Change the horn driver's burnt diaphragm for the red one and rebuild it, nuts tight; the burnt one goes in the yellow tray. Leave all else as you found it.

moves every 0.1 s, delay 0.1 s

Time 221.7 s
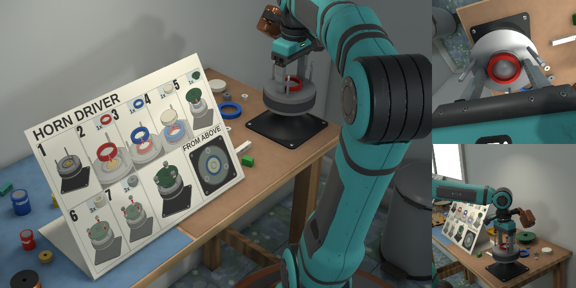C536 R549678557500600500430500428072

R500480499
R500462499
R501449499
R501448499
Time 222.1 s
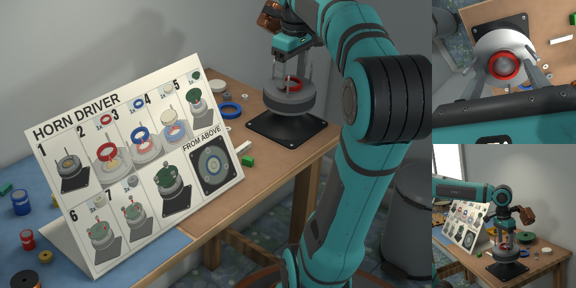C536 R548674557500600500431500428072

R499455500
R491471503499502500500
R479484508499504500503
R462493516500508500500
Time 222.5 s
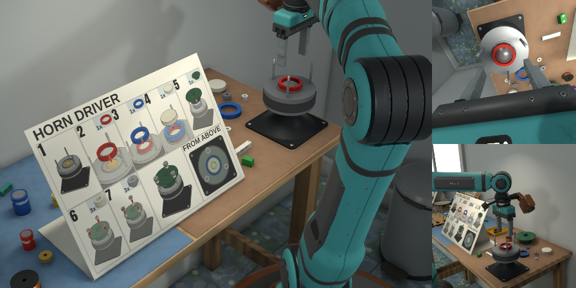C536 R548660557500600500430500428072

R446498523500511500503
R433504528500514500500
R427514530500515500500
R430531528500514501500
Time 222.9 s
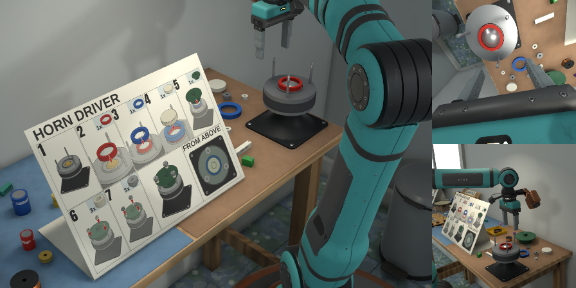C536 R531659564501600500422500437078

R439549524500512501500
R457566516500509501500
R473576510
R487580504
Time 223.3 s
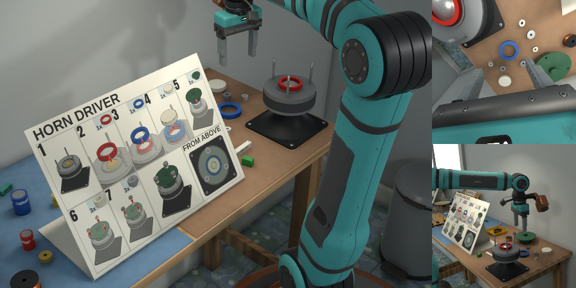C536 R514674572501600499415500447078

R495578501501501501500
R499565499
R500548499
R501528498
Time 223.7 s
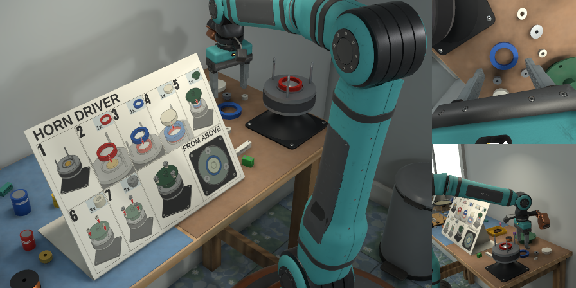C536 R511697573500600499414500449078

hold
R501505499
hold
hold
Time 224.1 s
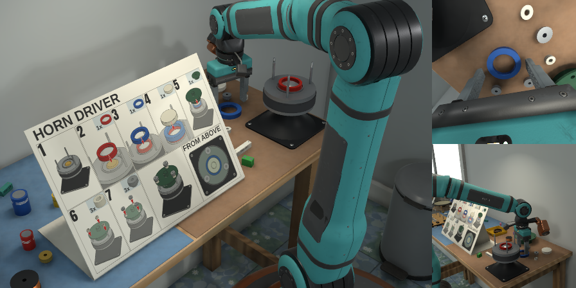C536 R511702573500600500414500449078

hold
R500504499
R500508499
R500513499
R500514499
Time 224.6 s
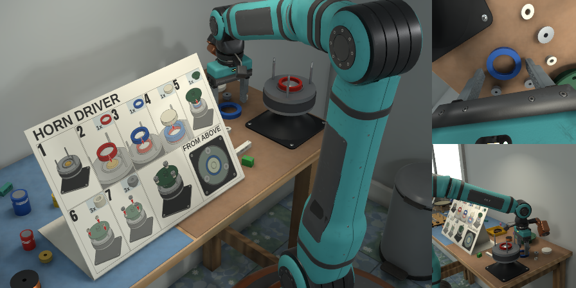C536 R511703573500600500414500449078

R500512499
hold
hold
hold
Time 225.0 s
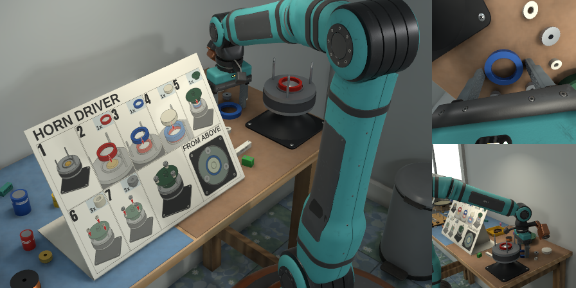C536 R511707573500600500414500449078

R501499499500500500478
hold
hold
hold
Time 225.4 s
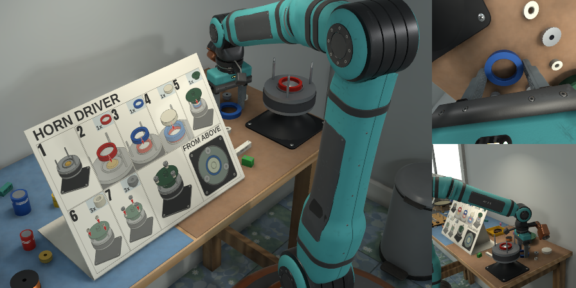C536 R511707573500600500414500449067

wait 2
R500491499
R500480499
R500461499
R500444500
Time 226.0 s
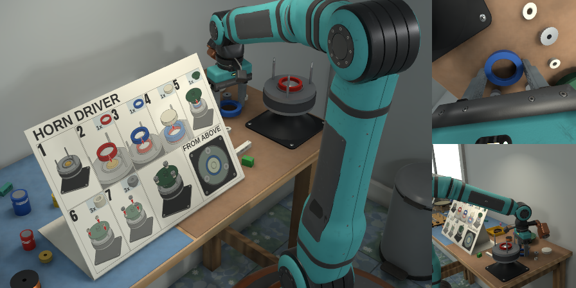C536 R511703573500600500414500449067

R500429500
R501421499
R503417498
R506418496500499500500
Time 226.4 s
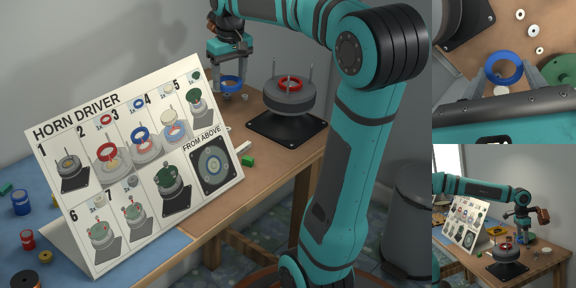C536 R512681573500600500414500449067

R518427492500496500500
R532439485500493500500
R550458478500490500500
R563474472500488500500
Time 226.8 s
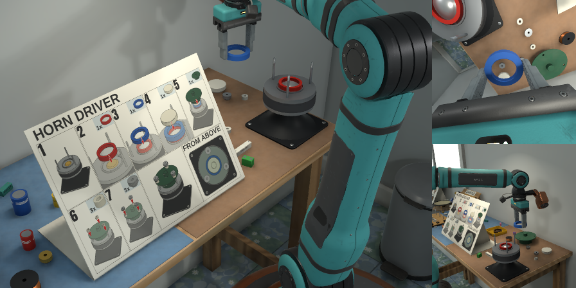C536 R517662570499600500417500445067

R571487469500486499500
R572495468499486499500
R563498472500487499500
R550501478500490499500
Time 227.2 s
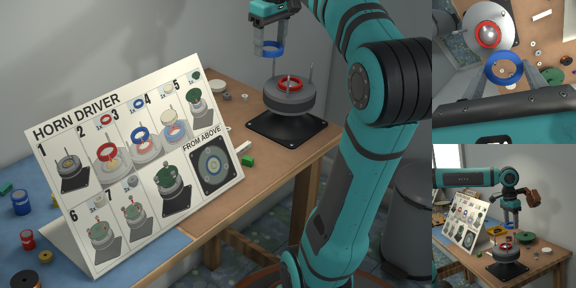C536 R538657561499600500425499434067

R533506485500493499500
R519515492
R509530496
R503541499
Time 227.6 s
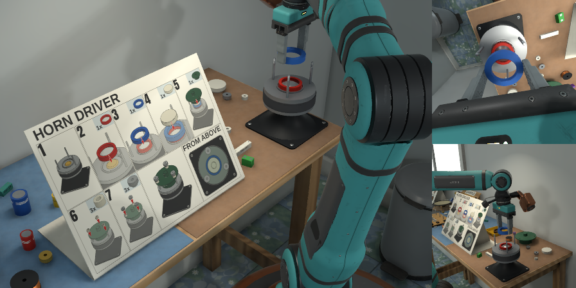C536 R548660557500600500430500428067

R501542499
R501535499
R501522499
hold
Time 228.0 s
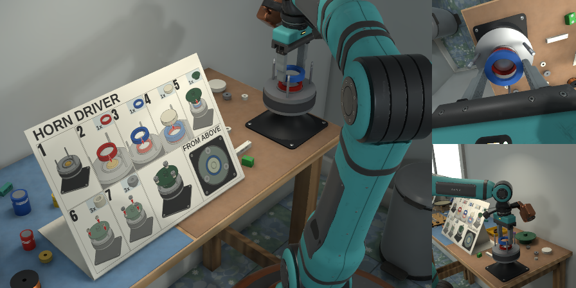C536 R548672557500600500431500428067

hold
hold
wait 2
R500501499
R500503499
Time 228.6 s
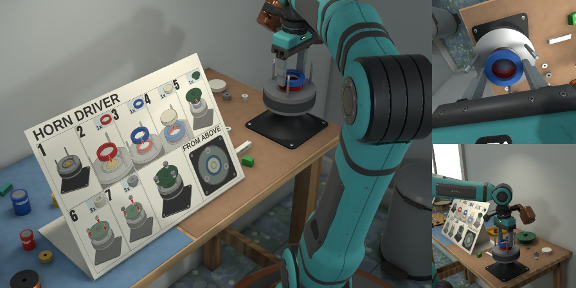C536 R548674557500600500430500428067

R501506499
R501507499
R501506499
hold
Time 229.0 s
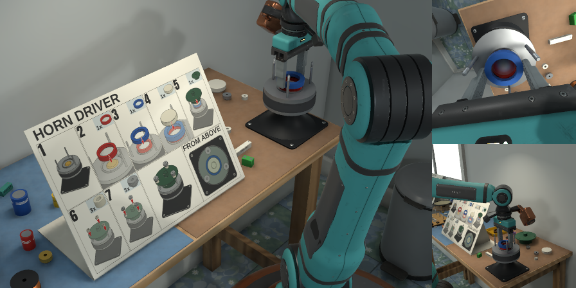C536 R548676557500600500430500428067

hold
hold
R500501499500500500513
hold
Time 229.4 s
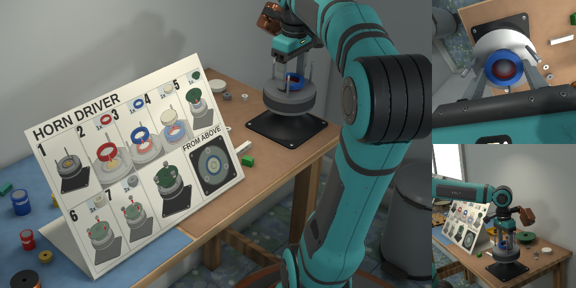C536 R549676557500600500430500428069

hold
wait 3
R501491499
R501481499
R501465499
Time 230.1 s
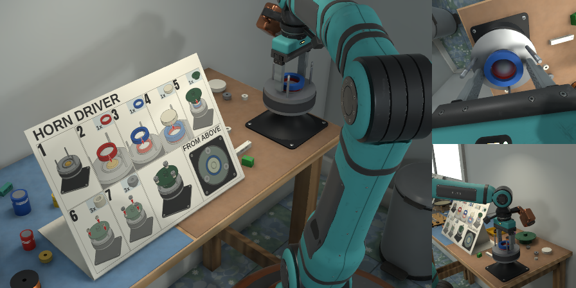C536 R548676557500600500431500428080

R501453499
R500452499
R499459500500501500500
R495473505500503500500
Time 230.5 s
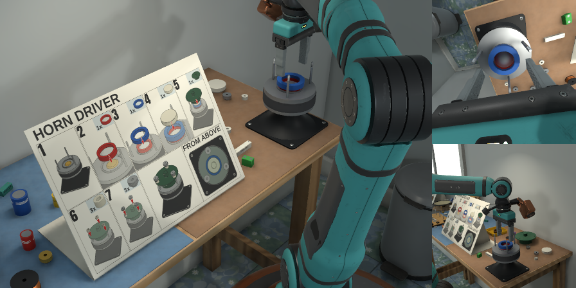C536 R549665557500600500431500428080

R488485512500507500497
R476494525500513500500
R464498538500520500497
R454506548500526500500
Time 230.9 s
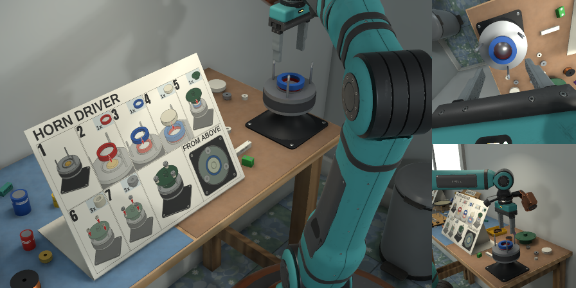C536 R544658561500600500425500434074

R448515555500529500497
R445533557500531501500
R443549558500531501500
R443565558501531501500
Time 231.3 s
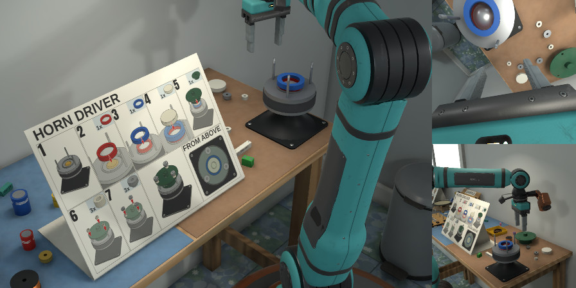C536 R529664578500600499408500460071

R443574558501531500496
R446577554501529500500
R452574548501527501500
R463560536501520501500
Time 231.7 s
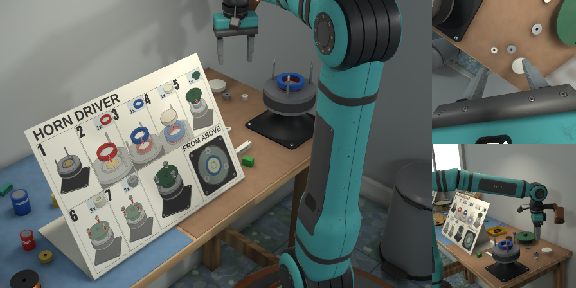C536 R514683594501600499401501488067

R476545524501514501500
R487526513
R495513505
hold
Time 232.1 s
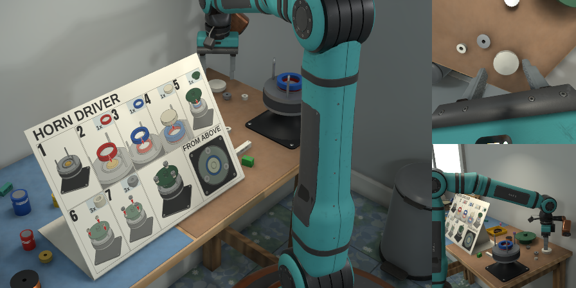C536 R504699604500600499400500506067

hold
hold
hold
R500504499
R499508499
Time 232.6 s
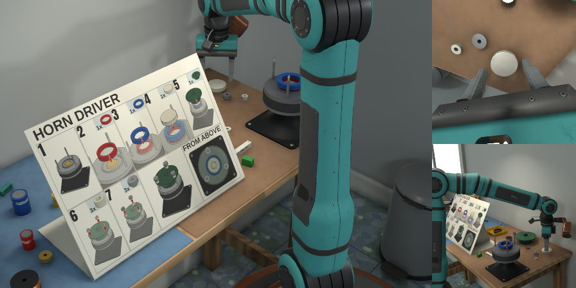C536 R504701604500600500400500507067

R499513499
R500514500
R500511499
hold
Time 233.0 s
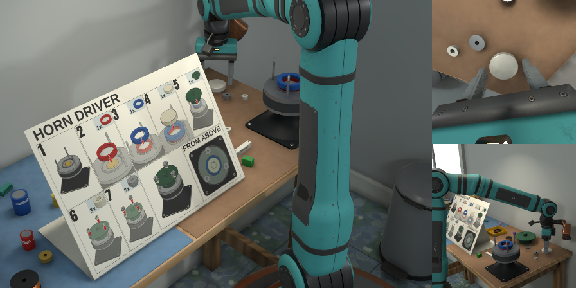C536 R504704604500600500400500507067

R500502499
hold
R500499499500500500476
R500499499
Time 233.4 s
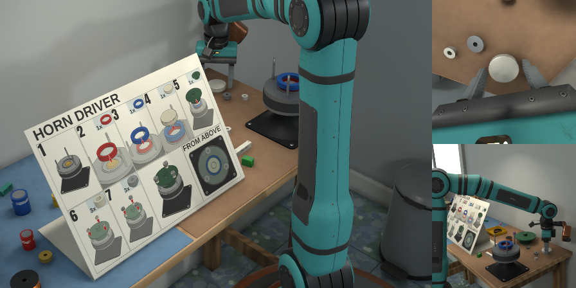C536 R504706604500600500400500507067

hold
hold
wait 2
R500490499
R501479499
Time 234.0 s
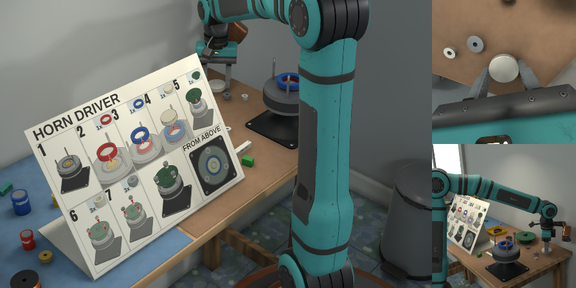C536 R504706604500600500400500507053

R503460496500499500500
R508443492500496500500
R518428481500490500500
R530420468500484500500
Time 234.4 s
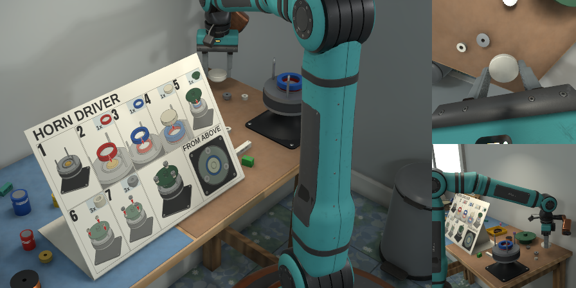C536 R505694603500600500400500505053

R542417455500477500500
R550418446500473500500
R555427441500470500500
R558440438500468499500
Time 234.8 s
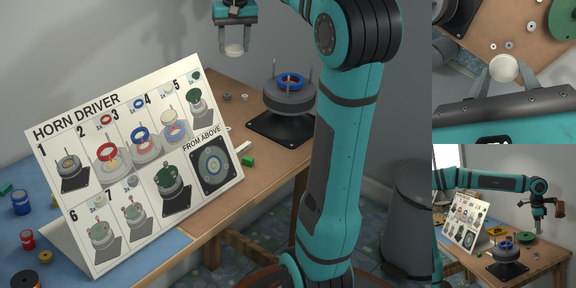C536 R517669590499600500402499481053

R559459437499468499500
R559476438499468499500
R556488440499469499500
R552495444499471499500
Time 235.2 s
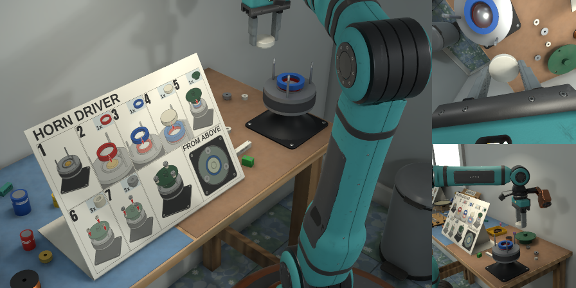C536 R537656569499600500416499446053

R541498455500477499500
R530501467500483500500
R518504481500490500500
R510510491
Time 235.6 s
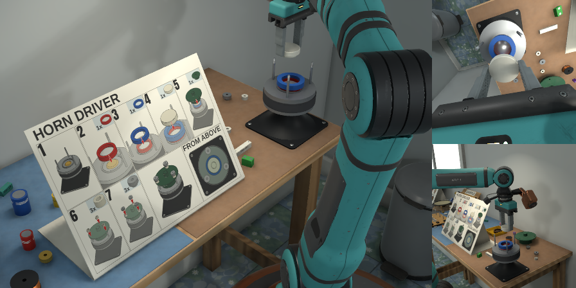C536 R547656558500600500429500429053

R504523496
R502535498
R501538499
R501533499
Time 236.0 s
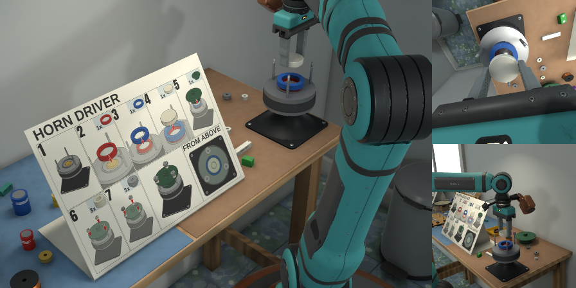C536 R548663557500600500430500428053

R500521499
hold
hold
hold
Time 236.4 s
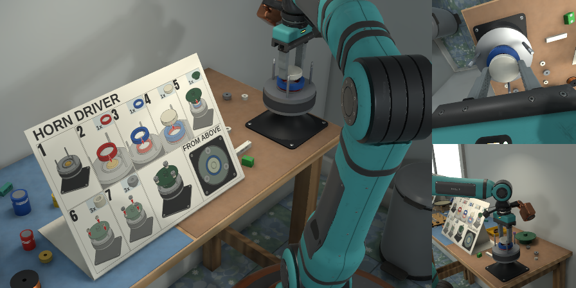C536 R548670557500600500430500428053

hold
R501501499
R502503499
R502507499
R501510499
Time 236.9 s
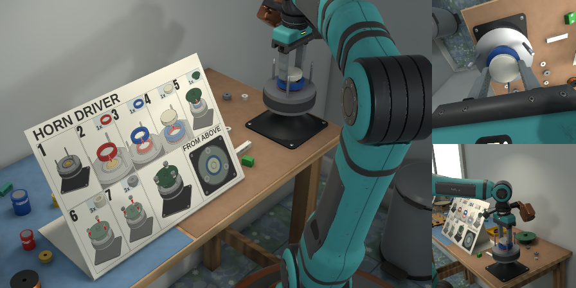C536 R548671557500600500430500428053

hold
hold
hold
R501501499
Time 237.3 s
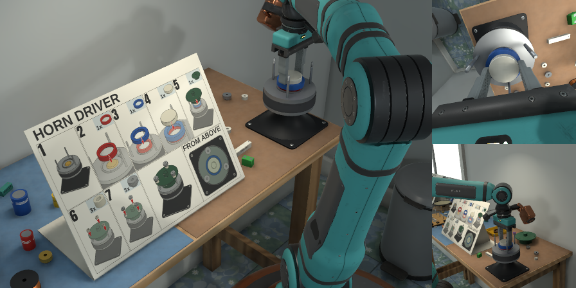C536 R548673557500600500430500428053

hold
hold
R501501499500500500514
hold
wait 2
